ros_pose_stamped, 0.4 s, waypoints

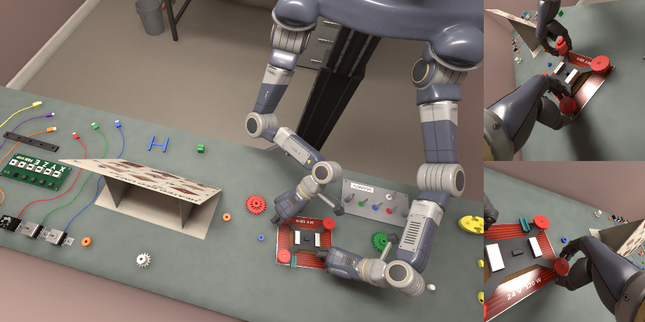R 497 -51 47, 0 0 -100, 78 -63 0, 38, tips 16 20 124, 24 73 125, 7 73 125, -10 42 56, -22 42 50. L 586 123 46, 1 0 -100, 16 99 0, 38, tips 15 -20 124, 24 -72 126, 6 -73 126, -10 -43 56, -22 -42 51. Base. Camera 789 -143 921, -45 -12 -88, -32 95 3
right_pose: {position: {x: 0.4974, y: -0.0511, z: 0.0465}, orientation: {x: 0.903, y: 0.430, z: 0.002, w: 0.000}}
right_gripper: {position: 0.0379}
right_thumb: {thumb_x: 0.0163, thumb_y: 0.0199, thumb_z: 0.1244}
right_index: {index_x: 0.0242, index_y: 0.0726, index_z: 0.1254}
right_middle: {middle_x: 0.0065, middle_y: 0.0729, middle_z: 0.1252}
right_ring: {ring_x: -0.0102, ring_y: 0.0424, ring_z: 0.0558}
right_little: {little_x: -0.0220, little_y: 0.0420, little_z: 0.0505}
left_pose: {position: {x: 0.5864, y: 0.1227, z: 0.0463}, orientation: {x: 0.080, y: 0.997, z: 0.001, w: 0.003}}
left_gripper: {position: 0.0375}
left_thumb: {thumb_x: 0.0153, thumb_y: -0.0202, thumb_z: 0.1242}
left_index: {index_x: 0.0244, index_y: -0.0723, index_z: 0.1257}
left_middle: {middle_x: 0.0060, middle_y: -0.0731, middle_z: 0.1259}
left_ring: {ring_x: -0.0100, ring_y: -0.0430, ring_z: 0.0561}
left_little: {little_x: -0.0220, little_y: -0.0417, little_z: 0.0508}
base: {forward: 0.0000, left: 0.0000, turn_left: 0.000}

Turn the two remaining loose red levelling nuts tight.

right_pose: {position: {x: 0.4991, y: -0.0513, z: 0.0468}, orientation: {x: 0.775, y: 0.632, z: 0.001, w: 0.000}}
right_gripper: {position: 0.0459}
right_thumb: {thumb_x: 0.0163, thumb_y: 0.0158, thumb_z: 0.1244}
right_index: {index_x: 0.0242, index_y: 0.0766, index_z: 0.1254}
right_middle: {middle_x: 0.0065, middle_y: 0.0769, middle_z: 0.1252}
right_ring: {ring_x: -0.0106, ring_y: 0.0425, ring_z: 0.0559}
right_little: {little_x: -0.0216, little_y: 0.0420, little_z: 0.0505}
left_pose: {position: {x: 0.5876, y: 0.1241, z: 0.0455}, orientation: {x: -0.157, y: 0.988, z: 0.006, w: 0.000}}
left_gripper: {position: 0.0464}
left_thumb: {thumb_x: 0.0152, thumb_y: -0.0156, thumb_z: 0.1241}
left_index: {index_x: 0.0244, index_y: -0.0773, index_z: 0.1257}
left_middle: {middle_x: 0.0060, middle_y: -0.0771, middle_z: 0.1259}
left_ring: {ring_x: -0.0102, ring_y: -0.0428, ring_z: 0.0560}
left_little: {little_x: -0.0214, little_y: -0.0412, little_z: 0.0511}
base: {forward: 0.0000, left: -0.0001, turn_left: 0.000}
